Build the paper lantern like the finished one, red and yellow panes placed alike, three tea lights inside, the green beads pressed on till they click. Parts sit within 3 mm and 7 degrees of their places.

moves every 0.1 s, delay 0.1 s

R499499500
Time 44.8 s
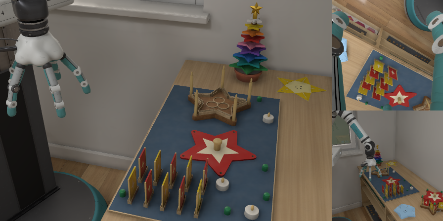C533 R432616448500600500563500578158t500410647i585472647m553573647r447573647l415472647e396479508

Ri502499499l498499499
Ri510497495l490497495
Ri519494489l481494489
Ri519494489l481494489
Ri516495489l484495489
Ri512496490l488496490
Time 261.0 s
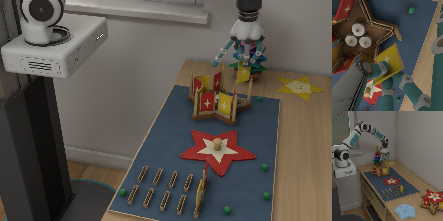C533 R567651557505600497548495412004t500491647i602467638m507508647r493508646l398466638e478534546

R498533499
R498538499
R498536499
R498526499
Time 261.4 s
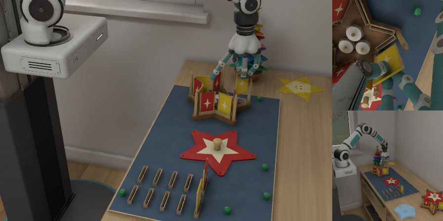C533 R567665556505600497549495413004t500491647i602467638m507508647r493508646l398466638e483541547

R499516500500501500500
R499509500500504500500
R499506500500506500500
R499504499500504499500
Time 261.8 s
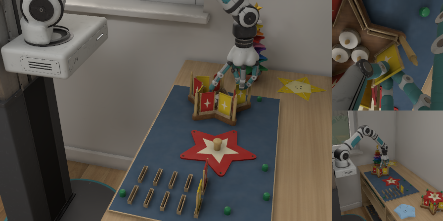C533 R567672557505600497546495411004t500491647i602467638m507508647r493508646l398466638e486545547

R499503499
hold
hold
hold
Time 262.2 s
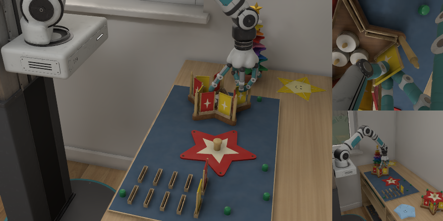C533 R567674556505600497543495410004t500491647i602467638m507508647r493508646l398466638e486545547

hold
hold
R498498499
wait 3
Rt500501499i502499498m499499499r501499499
R499499499t500499500i501500500m500499500r500499500
Rm500501500r500501500
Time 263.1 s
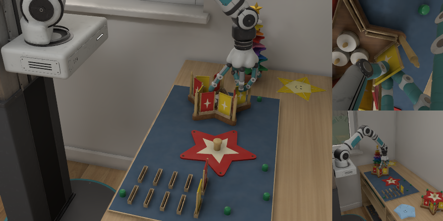C533 R566674556505600497543495410005t500490647i601467639m507508647r493508646l398466638e486545547

Rm501501500r499501500
Rt500499500m501502500r499502500
Ri499500501
Rt500497500m501502500r499502500
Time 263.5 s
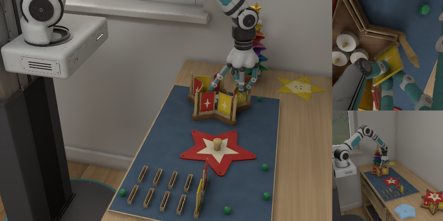C533 R566674556505600497543495410008t500489647i602467638m508509647r492510646l398466638e486545547

Rt500495500i505498496m502503500r498503500l495499496
Ri508498494m501503500l492498494
Ri509497492r499502500l491497493
Ri505498495l493498494
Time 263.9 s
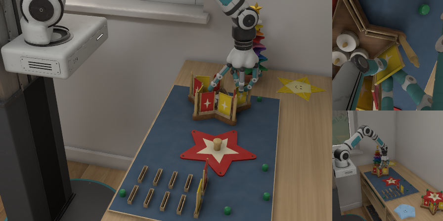C533 R566674556505600497543495410015t500484647i607465634m509512647r491512646l391465633e486545547

Ri504499497
Ri505498495
Ri506498494l497499497
Ri504499497
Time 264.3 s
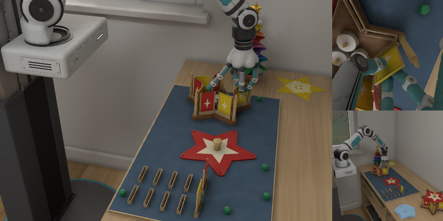C533 R566674556505600497543495410016t500484647i611464631m509513647r491513646l390464632e486545547

hold
hold
R499486499
R498474497500499500500
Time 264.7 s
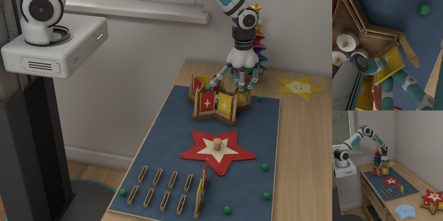C533 R566672556505600497543495410016t500484647i612464630m509513647r491513646l389464631e485544547

R493467485500496501500
R487470470500492501500
R484478458500491501500
R481489451500490501500
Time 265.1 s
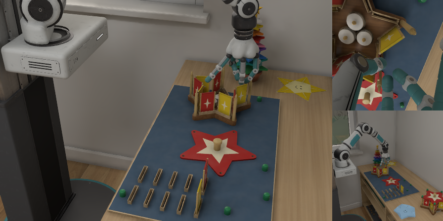C533 R562660545505600497552495415016t500484647i612464630m509513647r491513646l389464630e479535541

R480496448500490501500
R480499448500490501500
R480499449499491501500
R480499448499491501500
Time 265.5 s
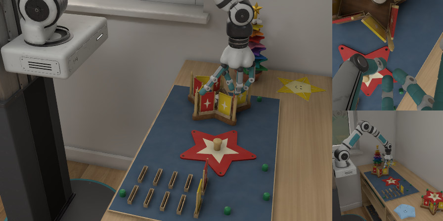C533 R554659523504600498564496423016t500484647i612464630m509513647r491513646l389464630e474530531

R479498448500490501500
R479499448500490501500
R480499448500491501500
R480499448500491501500
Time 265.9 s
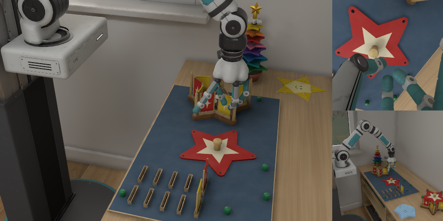C533 R546659501503600499574497433016t500484647i612464630m509513647r491513646l389464630e471528521

R479499448499490501500
R479500449499490501500
R480500449500490501500
R480501448500491501500
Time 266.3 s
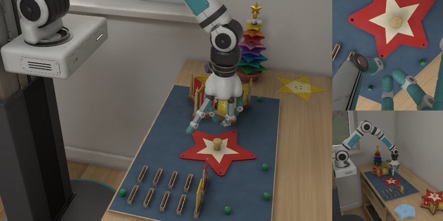C533 R537659479502600499584498445016t500484647i612464631m509513647r491513646l389464630e467528511

R480501448500491501500
R479502449500490501500
R479503449499490501500
R480505449499490501500
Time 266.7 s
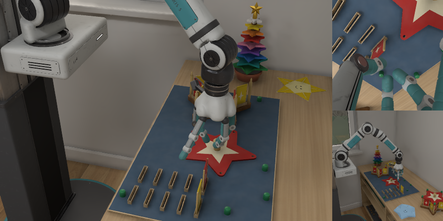C533 R529661457500600500591500458016t500484647i612464631m509513647r491513646l389464630e465531500

R480508450500491500500
R481512453500491500500
R485515463500492501500
R490516476499494501500
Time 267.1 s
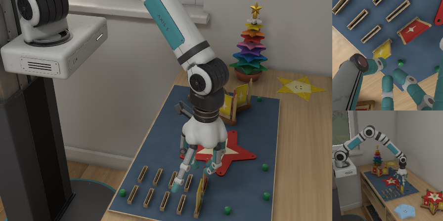C533 R521666437500600501596501470016t500484647i612464631m509513647r491513646l389464630e463538489

R495510490499497500500
R498503498
hold
hold
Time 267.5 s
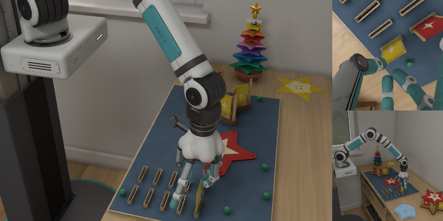C533 R520669434500600500596500473016t500484647i612464631m509513647r491513646l389464630e464540487

hold
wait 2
R500499502
hold
hold
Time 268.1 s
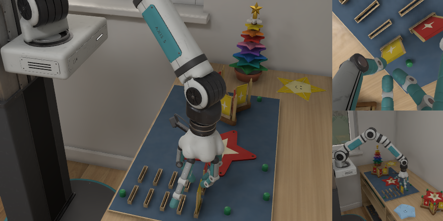C533 R520669434500600500596500473016t500484647i612464631m509513647r491513646l389464630e464540487

R499499500
hold
R499502501
R500508502
R500512502
R500514501
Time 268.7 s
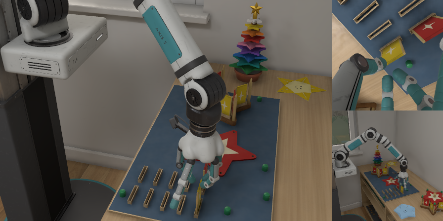C533 R521671435500600500596500473016t500484647i611464631m509513647r491513646l389464630e465541487

R499512501
R499510501
R499506500
R500503500
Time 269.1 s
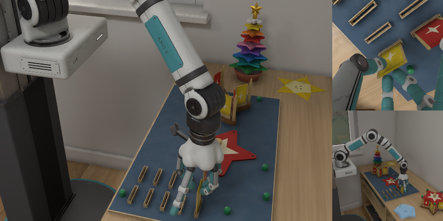C533 R521676435499600500596501473016t500484647i611464631m509513647r491513646l389464630e466544486

hold
hold
Rt500502500m498498500r501499500l499500499
Rt500506500m497496500r503496500
Rm497495500
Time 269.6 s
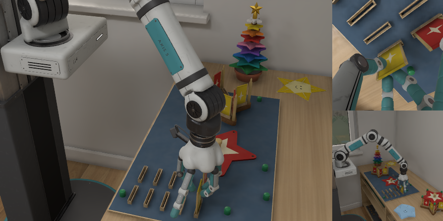C533 R521677435500600500596500473014t500485647i612464631m509512647r491513646l389464631e466544485

Rt500506499m496495499r503496500l498499498
Rt500506500m496495500r503496500
Rt500505500m495494502r503496500
Rt500500499m499499499r504495501
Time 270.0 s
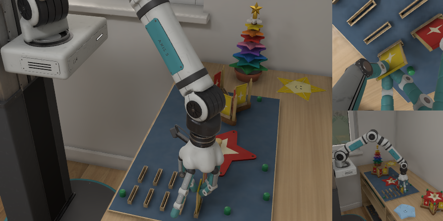C533 R521677435500600500596500473004t500491647i612464631m507508648r493509648l389464631e466544485

Rt500503497i500500499m496495495r503497497l499500499
Rt500504497i498500501m496495493l502501502
Rt500507498i497501502m495495496r504497496l503501503
Rt500506498i498500501l503501503
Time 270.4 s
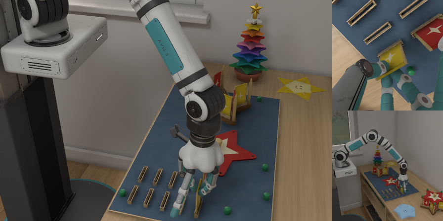C533 R521677435500600500596500473003t500491647i608465634m506507648r493508647l390464632e466544485

Rl503501502
Ri502500498
R499497501m496494496l501500501
R499486501i503499497l504501503
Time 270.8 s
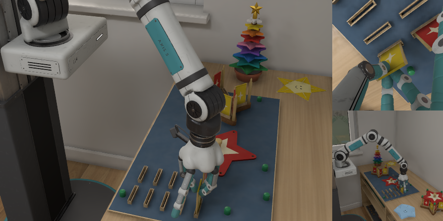C533 R521677435500600500596500473003t500492647i603466638m506508649r493508648l393465634e466544486

R499473501500499500500
R500458502500497500500l502501502
R501450506500496500500l502501501
R504450517500495500500
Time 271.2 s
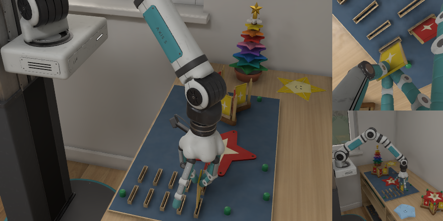C533 R521664435500600500597500476003t500492647i602467638m506508648r493508648l396466637e462535490

R507457530500495500500l500500499
R510468542500496500500l501500501
R512478549501496501500
R513488552501495501500
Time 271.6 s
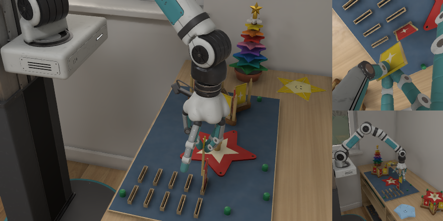C533 R524648450500600499598500482003t500492647i602467638m506508648r493508648l397467637e458525502

R513494552501495500500
R513497553500495500500l499500499
R513498553500495500500
R513499554501495500500
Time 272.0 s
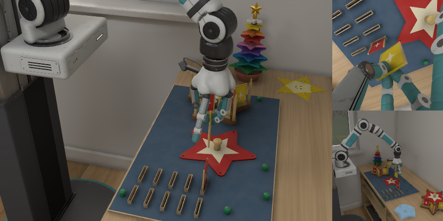C533 R531645472499600499599501490003t500492647i602467638m506508648r493508648l398467638e459521512

R513499553501496499500r504497497l501500500
R513499553501496499500
R513499553501495500500r504496497
R513499553501495500500
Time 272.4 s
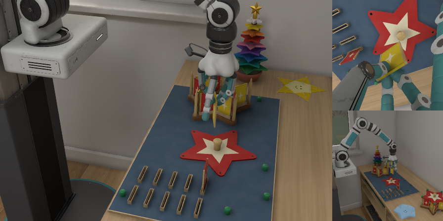C533 R537645495500600500600500496003t500492647i602467638m506508648r493508647l399467638e460520522

R513499553500495500500
R513499552500495500500
R513500552501495500500
R513500552501496499500
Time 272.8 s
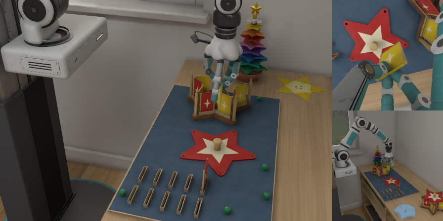C533 R543645518499600499600501504003t500492647i602467638m506508648r493508648l399467638e463520530

R513500552501496499500
R512499553501495500500
R513499553501495500500
R513500552501495500500
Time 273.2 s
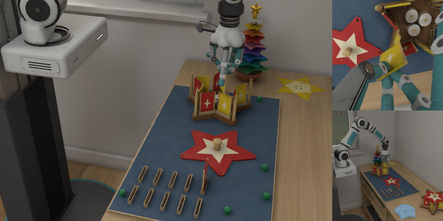C533 R549645542499600500599501511003t500492647i602467638m506508648r493508648l399467638e467523540

R513500552501495500500
R512501552500496500500
R512502551500496499500
R510503542501496499500
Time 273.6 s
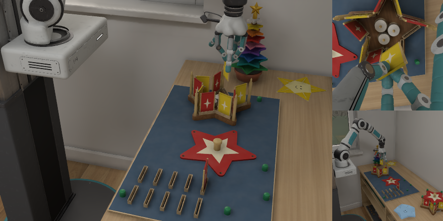C533 R555646565499600499599501517003t500492647i602467638m506508648r493508648l399467638e472528549

R507504530501497500500
R503502515
R500500505
hold
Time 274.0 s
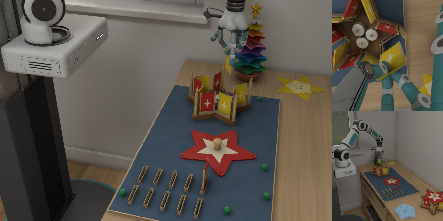C533 R558648576499600500598501520003t500492647i602467638m506508648r493508648l399467638e474532553

hold
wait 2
R499499498
R498499497
hold
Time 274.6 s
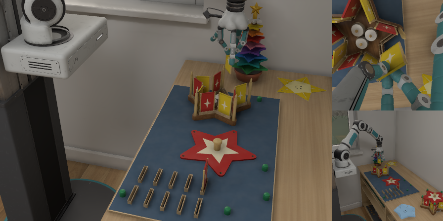C533 R558648576499600500598501520003t500492647i602467638m506508648r493508648l399467638e474531553

hold
hold
R499504499500501499500
R498512499500503499500
R498524499
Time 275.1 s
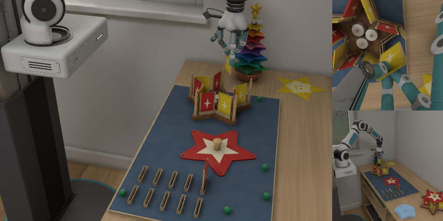C533 R557649575500600500598500519003t500492647i602467638m506508648r493508648l399467638e474532553

R499533500
R499537500501500500500
R499535499
R498526499
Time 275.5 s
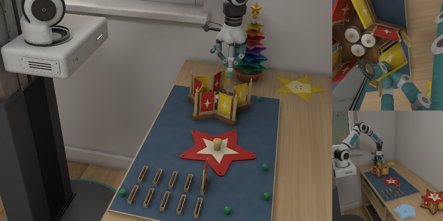C533 R557664575499600501598501518003t500492647i602467638m506508648r493508648l399467638e480539554

R498517499500501500500
R498510499500503500500
R499506499500506500500
R499504499
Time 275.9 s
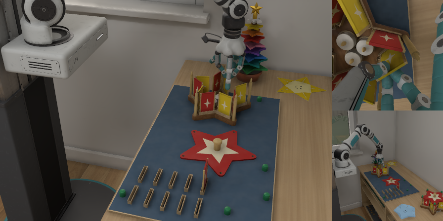C533 R557671575499600501599501515003t500492647i602467638m506508648r493508648l399467638e482542555

hold
R499500500
hold
hold
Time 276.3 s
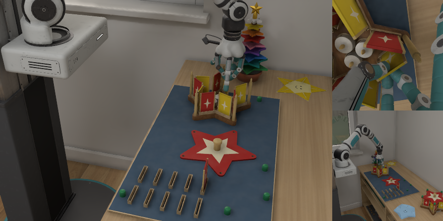C533 R557673575499600501599501512003t500492647i602467638m506508648r494509648l399467638e483543555

R499499499
Rt500504498i504499497m496496497r503497498
Rt500501499i501500499m499499499r501499499
Rt500499500i501500500m500501500r500501500
hold
Rt500499500m500501500r499501500
